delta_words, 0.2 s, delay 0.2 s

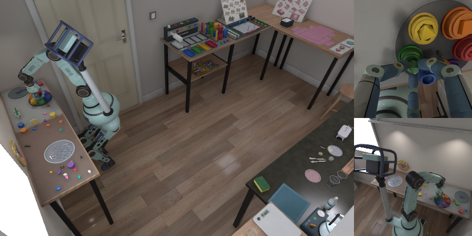R -1137 1341 1541, 1 99 11, 8 -11 99, 18, tips 0 -16 146, 16 9 147, -15 9 146. Base. Camera 1411, 1 71 70, 100 -1 0

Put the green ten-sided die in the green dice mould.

R down 7 tipaway 0 close 15t500502499i496498499m503498499 B500500500
